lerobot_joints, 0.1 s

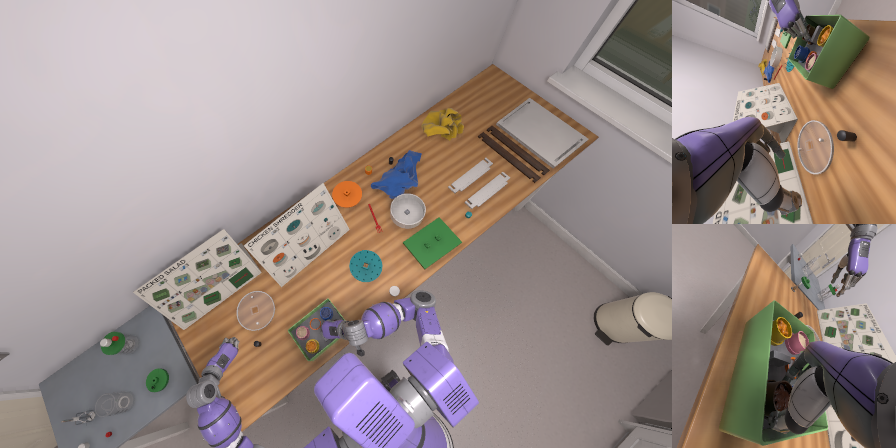R joints 58 34 -58 134 31 -89 6, 388 -38 95, 25 -26 -93, 49 86 -10, 26, tips 15 18 124, 15 73 125, 6 45 63, -10 43 56. L joints 54 49 -8 91 80 -75 -82, 571 333 187, 58 10 -81, -18 98 0, 35, tips 15 -13 124, 15 -81 126, 7 -44 74, -10 -40 66. Torso joints 480. Base. Camera 202 -55 1471, 36 -17 -92, -61 -79 -9
{"right_j1.pos": 58.5, "right_j2.pos": 33.6, "right_j3.pos": -57.8, "right_j4.pos": 133.5, "right_j5.pos": 31.2, "right_j6.pos": -89.2, "right_j7.pos": 6.5, "right_grip.pos": 27, "right_thumb_x.pos": 14.8, "right_thumb_y.pos": 18.3, "right_thumb_z.pos": 124.2, "right_index_x.pos": 15.3, "right_index_y.pos": 73.4, "right_index_z.pos": 125.3, "right_middle_x.pos": 6.4, "right_middle_y.pos": 44.8, "right_middle_z.pos": 63.1, "right_ring_x.pos": -9.9, "right_ring_y.pos": 43.1, "right_ring_z.pos": 55.7, "left_j1.pos": 53.7, "left_j2.pos": 49.3, "left_j3.pos": -8.5, "left_j4.pos": 90.8, "left_j5.pos": 79.6, "left_j6.pos": -75.1, "left_j7.pos": -81.9, "left_grip.pos": 36, "left_thumb_x.pos": 15.0, "left_thumb_y.pos": -12.7, "left_thumb_z.pos": 124.4, "left_index_x.pos": 15.1, "left_index_y.pos": -81.1, "left_index_z.pos": 125.5, "left_middle_x.pos": 6.7, "left_middle_y.pos": -43.9, "left_middle_z.pos": 73.9, "left_ring_x.pos": -9.7, "left_ring_y.pos": -40.3, "left_ring_z.pos": 65.9, "t1.pos": 479.6, "forward.pos": 0.0, "left.pos": 0.0, "turn_left.pos": 0.0}

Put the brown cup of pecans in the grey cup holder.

{"right_j1.pos": 58.2, "right_j2.pos": 33.6, "right_j3.pos": -58.0, "right_j4.pos": 133.3, "right_j5.pos": 30.9, "right_j6.pos": -88.8, "right_j7.pos": 6.4, "right_grip.pos": 12, "right_thumb_x.pos": 15.7, "right_thumb_y.pos": 22.7, "right_thumb_z.pos": 123.7, "right_index_x.pos": 16.2, "right_index_y.pos": 68.9, "right_index_z.pos": 124.8, "right_middle_x.pos": 6.4, "right_middle_y.pos": 44.8, "right_middle_z.pos": 63.1, "right_ring_x.pos": -9.9, "right_ring_y.pos": 42.3, "right_ring_z.pos": 56.5, "left_j1.pos": 53.8, "left_j2.pos": 49.2, "left_j3.pos": -8.5, "left_j4.pos": 90.8, "left_j5.pos": 79.5, "left_j6.pos": -75.1, "left_j7.pos": -81.9, "left_grip.pos": 37, "left_thumb_x.pos": 15.1, "left_thumb_y.pos": -12.7, "left_thumb_z.pos": 124.5, "left_index_x.pos": 15.4, "left_index_y.pos": -81.4, "left_index_z.pos": 125.5, "left_middle_x.pos": 6.7, "left_middle_y.pos": -43.9, "left_middle_z.pos": 74.0, "left_ring_x.pos": -9.7, "left_ring_y.pos": -40.2, "left_ring_z.pos": 65.1, "t1.pos": 479.5, "forward.pos": -0.1, "left.pos": 0.0, "turn_left.pos": 0.0}
